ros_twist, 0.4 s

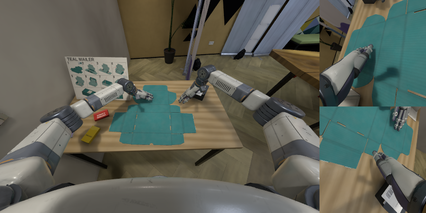R 596 -238 851, -13 -43 -89, 27 85 -45, 30, tips 55 104 74, 27 144 97, 4 153 102, -18 145 97, -40 123 85. L 635 137 785, -9 14 -99, -65 75 16, 30, tips 55 -104 75, 27 -143 98, 4 -155 99, -18 -144 98, -40 -123 85. Base. Head 0 52. Camera 122 0 1401, 62 0 -79, 0 -100 0

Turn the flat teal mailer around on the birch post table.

right_twist: {linear: {x: 0.172, y: -0.032, z: -0.011}, angular: {x: -0.14, y: 0.06, z: 0.20}}
right_gripper: {position: 0.030}
right_thumb: {thumb_x: 0.000, thumb_y: 0.000, thumb_z: 0.000}
right_index: {index_x: 0.000, index_y: 0.000, index_z: 0.000}
right_middle: {middle_x: 0.000, middle_y: 0.000, middle_z: 0.000}
right_ring: {ring_x: 0.000, ring_y: 0.000, ring_z: 0.000}
right_little: {little_x: 0.000, little_y: 0.000, little_z: 0.000}
left_twist: {linear: {x: 0.000, y: 0.000, z: 0.000}, angular: {x: 0.00, y: 0.00, z: 0.00}}
left_gripper: {position: 0.015}
left_thumb: {thumb_x: 0.000, thumb_y: 0.000, thumb_z: 0.000}
left_index: {index_x: -0.001, index_y: 0.002, index_z: 0.002}
left_middle: {middle_x: 0.001, middle_y: 0.010, middle_z: 0.008}
left_ring: {ring_x: 0.000, ring_y: 0.000, ring_z: 0.000}
left_little: {little_x: 0.000, little_y: 0.000, little_z: 0.000}
cmd_vel: {linear: {x: 0.000, y: 0.000}, angular: {z: 0.000}}
head: {pan: 0.00, tilt: 0.00}
